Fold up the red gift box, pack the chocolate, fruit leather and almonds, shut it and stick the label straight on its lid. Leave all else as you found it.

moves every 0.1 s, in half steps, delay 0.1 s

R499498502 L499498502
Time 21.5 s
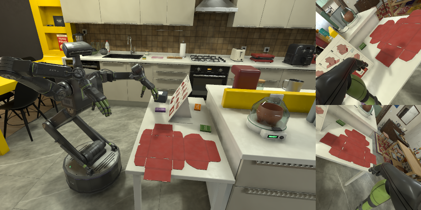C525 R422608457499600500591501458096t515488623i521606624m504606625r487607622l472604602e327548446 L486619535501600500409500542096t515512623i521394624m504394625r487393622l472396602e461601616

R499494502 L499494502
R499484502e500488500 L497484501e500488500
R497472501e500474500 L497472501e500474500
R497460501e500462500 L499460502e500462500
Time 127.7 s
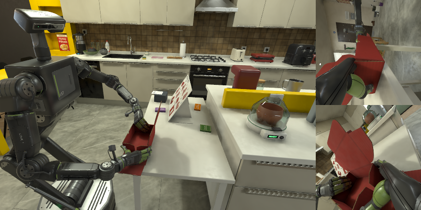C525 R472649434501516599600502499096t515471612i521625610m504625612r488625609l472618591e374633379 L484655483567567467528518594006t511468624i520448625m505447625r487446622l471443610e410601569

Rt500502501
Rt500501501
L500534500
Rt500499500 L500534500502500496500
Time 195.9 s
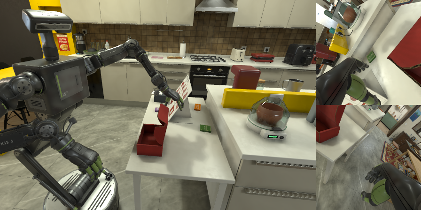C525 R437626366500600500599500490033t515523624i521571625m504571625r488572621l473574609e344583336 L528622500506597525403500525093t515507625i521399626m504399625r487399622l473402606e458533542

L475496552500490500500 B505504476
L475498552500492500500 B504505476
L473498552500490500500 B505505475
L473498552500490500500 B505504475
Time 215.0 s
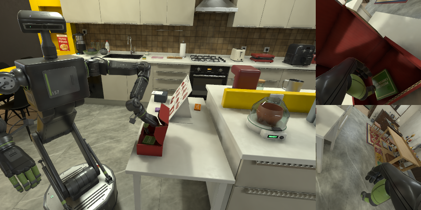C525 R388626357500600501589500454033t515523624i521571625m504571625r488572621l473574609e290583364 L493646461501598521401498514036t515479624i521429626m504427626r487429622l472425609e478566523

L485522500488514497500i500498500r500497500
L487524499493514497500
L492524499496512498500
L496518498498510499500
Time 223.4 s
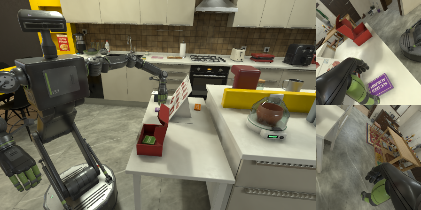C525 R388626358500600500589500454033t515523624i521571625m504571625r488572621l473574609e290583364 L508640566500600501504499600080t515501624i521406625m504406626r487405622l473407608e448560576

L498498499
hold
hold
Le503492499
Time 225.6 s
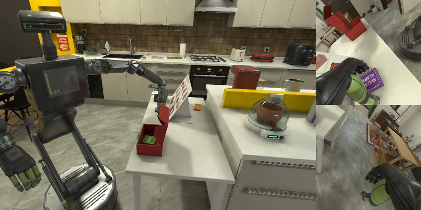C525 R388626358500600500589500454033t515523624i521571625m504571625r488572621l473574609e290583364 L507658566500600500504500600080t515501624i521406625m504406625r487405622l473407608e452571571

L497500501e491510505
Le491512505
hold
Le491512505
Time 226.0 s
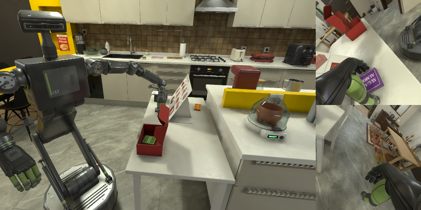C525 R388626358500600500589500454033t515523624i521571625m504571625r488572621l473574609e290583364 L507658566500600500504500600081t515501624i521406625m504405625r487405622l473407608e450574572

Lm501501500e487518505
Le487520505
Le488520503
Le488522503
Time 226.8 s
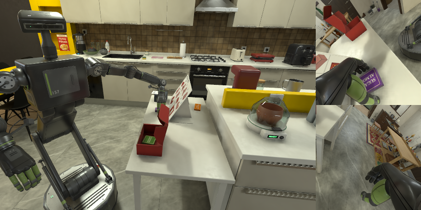C525 R388626358500600500589500454033t515523624i521571625m504571625r488572621l473574609e290583364 L507658566500600500504500600080t515501624i521406625m505405625r487405622l473407608e446582574

Le490530493
Lm499501501e492530492
Le493530491
Le494530489
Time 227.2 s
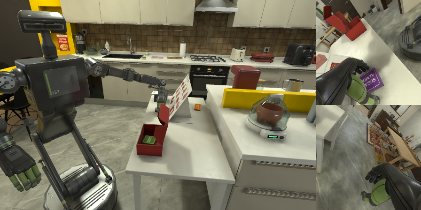C525 R388626358500600500589500454033t515523624i521571625m504571625r488572621l473574609e290583364 L507658566500600500504500600080t515501624i521406625m504406625r487405622l473407608e444588573

Lt500495500i500505500m500505500r500504500l500506501e497524488
hold
Lt500495500i500505500r500504500l499504500
Lt500495500i500505500m500505500r500504500l499499499
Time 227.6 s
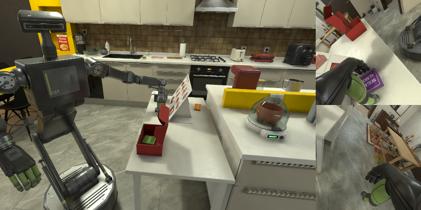C525 R388626358500600500589500454033t515523624i521571625m504571625r488572621l473574609e290583364 L507658566500600500504500600072t515496624i521411625m504409625r487409622l474417611e443593571

Lt500495500i500505500r500504500
Lt500495500i500505500m500505500r500504500l499497498
Lt500495500i500505500m500505500r500505500l499497498
Lt500495500i500505500m500505500r500505500l499497498
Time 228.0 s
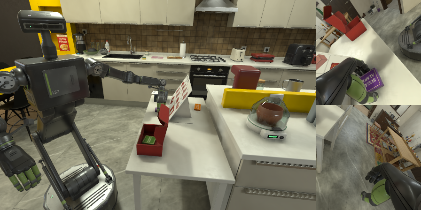C525 R388626358500600500589500454033t515523624i521571625m504571625r488572621l473574609e290583364 L507658566500600500504500600062t515491624i521417625m504412625r487414622l474417611e443593571

Lt500496500i500505500m500505500r500505500l499492498
Lt500496500i500505500m500505500r500505500
Lt500501500i500499500m500505500r500505500
Lm500505500r500502500
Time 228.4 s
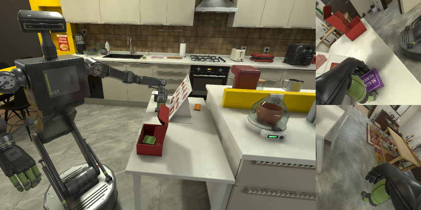C525 R388626358500600500589500454033t515523624i521571625m504571625r488572621l473574609e290583364 L507658566500600500504500600055t515489624i521420626m504418625r487420622l473410609e443593571

Lm500505500r500500499
Lm500505500
Lm500501500
Lt500494500i500503500
Lt500489500i500505500m500501500r500501500
Lt500486499i500507500m500503500
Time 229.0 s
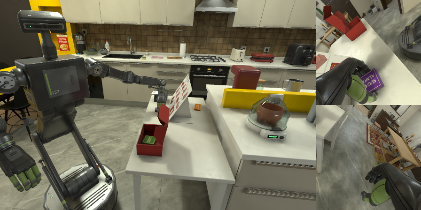C525 R388626358500600500589500454033t515523624i521571625m504571625r488572621l473574609e290583364 L507658566500600500504500600055t516490624i521420626m504421625r487420621l472410609e443593571

Li500506499
Lt500487498i500507499m500506499r500502500
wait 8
L500496500
L500490500
L500474500
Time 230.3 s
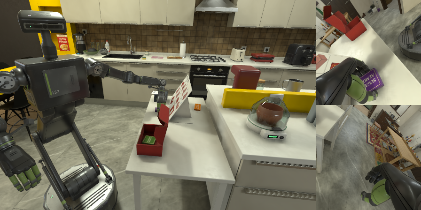C525 R388626358500600500589500454033t515523624i521571625m504571625r488572621l473574609e290583364 L507658566499600500504500600052t516488624i521421625m504421625r487421621l472410609e443593571

L499448497
L497426497
L495416491500496500500
L489428476500488500500
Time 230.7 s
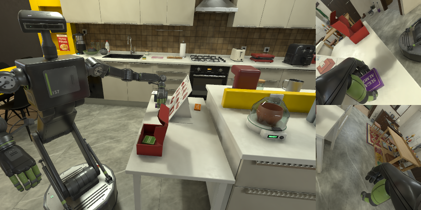C525 R388626358500600500589500454033t515523624i521571625m504571625r488572621l473574609e290583364 L507646565500600500504500600052t516488624i521421625m504421625r487421621l472410609e440590574

L477452453500476500500
L467472440500466500500
L465478435500462500500
L467478431500462500500
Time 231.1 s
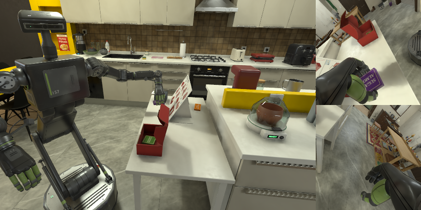C525 R388626358500600500589500454033t515523624i521571625m504571625r488572621l473574609e290583364 L502637555500600501484499599052t516488624i521421625m504421625r487421621l472410609e429592579

L468478429500462500500
L467480431500462500500
L465480430499462502500t499487499
L469482432497464501500
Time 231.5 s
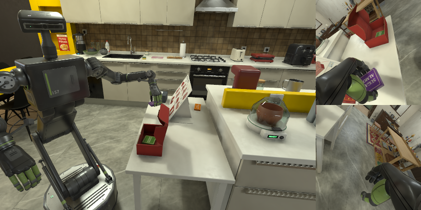C525 R388626358500600500589500454033t515523624i521571625m504571625r488572621l473574609e290583364 L495633541500600501457499590052t516488624i521421625m504421625r487421621l472410609e417598580

L473488436498464499500
L476494439500462500500
L478498440499462502500
L480498441499464502500
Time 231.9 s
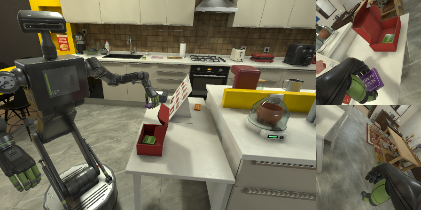C525 R388626358500600500589500454033t515523624i521571625m504571625r488572621l473574609e290583364 L488631526500600501431499572052t515488624i521421625m504421625r487421621l472410609e410603579

L480498441500464500500
L481498439500462500500
L480498441500462500500
L482498442500464500500
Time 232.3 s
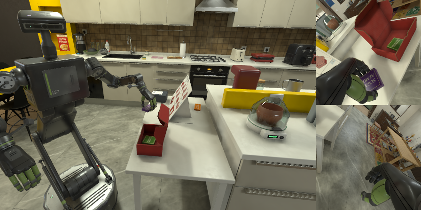C525 R388626358500600500589500454033t515523624i521571625m504571625r488572621l473574609e290583364 L485631514500600500416500554052t515488624i521421625m504421625r487421621l472410609e411605577

L482498442500464500500
L482498436500464500500
L483500425499468502500e581504465
L486502413499472502500
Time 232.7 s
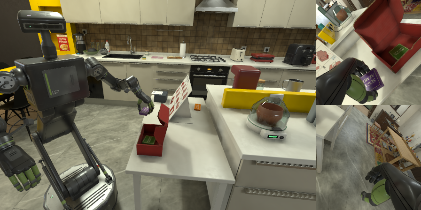C525 R388626358500600500589500454033t515523624i521571625m504571625r488572621l473574609e290583364 L480631501500600500405500530052t515488624i521421625m504421625r487421621l472410609e419610572

L490506404502478501500
L493506392500482500500
L494506388500486500500
L501504387500490500500
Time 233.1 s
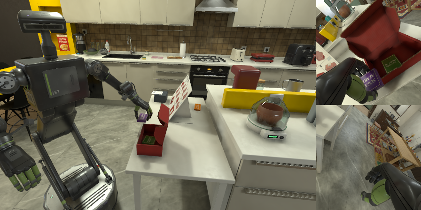C525 R388626358500600500589500454033t515523624i521571625m504571625r488572621l473574609e290583364 L479633477500600500401500512052t515488624i521421625m504421625r487421621l472410609e441618548

L516506393
L532506411
L545506441
L541504470
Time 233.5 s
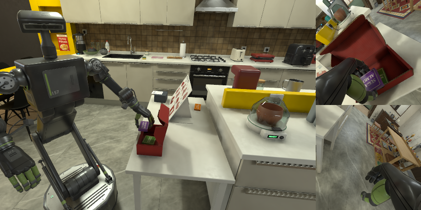C525 R388626357500600501589500454033t515523624i521571625m504571625r488572621l473574609e290583364 L485635458499600501400499510052t515488624i521421625m504421625r487421621l472410609e447621527

L524502491
hold
hold
hold
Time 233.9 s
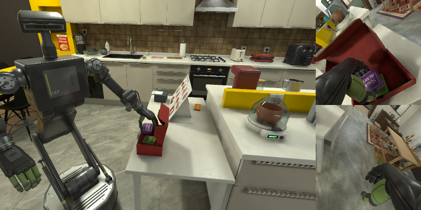C525 R388626357500600500589500454033t515523624i521571625m504571625r488572621l473574609e290583364 L488635456500600500401499510052t515488624i521421625m504421625r487421621l472410609e448621526

hold
hold
L500498504
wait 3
L521508503
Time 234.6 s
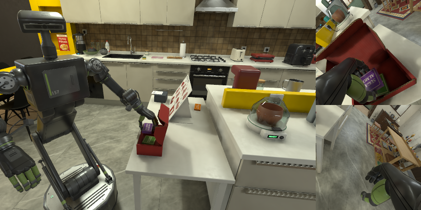C525 R388626357500600501589500454033t515523624i521571625m504571625r488572621l473574609e290583364 L488635457500600500401500510052t515488624i521421625m504421625r487421621l472410609e448621526

L538522503
L530542502
L512556503
L501556503
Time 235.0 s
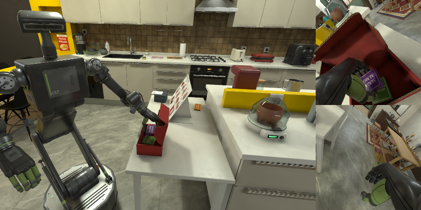C525 R388626357500600501589500454033t515523624i521571625m504571625r488572621l473574609e290583364 L494642457499600501401499510052t515488624i521421625m504421625r487421621l472410609e447622528

L497548501
L497536501
L498526504
L499512502
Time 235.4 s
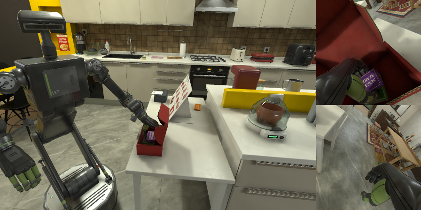C525 R388626357500600501589500454033t515523624i521571625m504571625r488572621l473574609e290583364 L494651457500600500401499510052t515488624i521421625m504421625r487421621l472410609e444624529

hold
L499498502
hold
hold
L499502502
